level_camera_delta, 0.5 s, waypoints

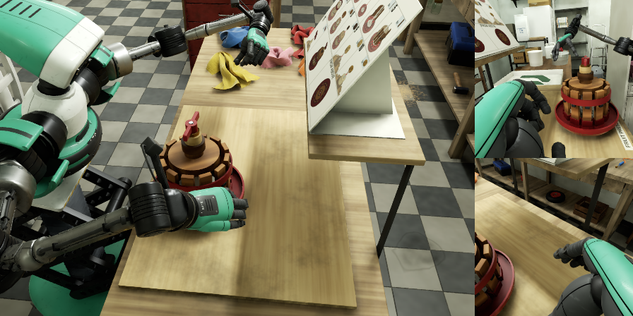R -62 588 522, -16 84 51, 96 2 27, 96, tips 15 -13 123, 21 104 125, 4 106 125, -13 106 122, -28 103 103. L -3 588 1080, -50 71 -49, -27 41 87, 26, tips 16 -19 106, 16 -75 107, 6 -43 74, -10 -40 66, -21 -39 59. Base. Camera 826, -1 66 75, 100 1 0

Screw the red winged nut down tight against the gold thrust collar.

done
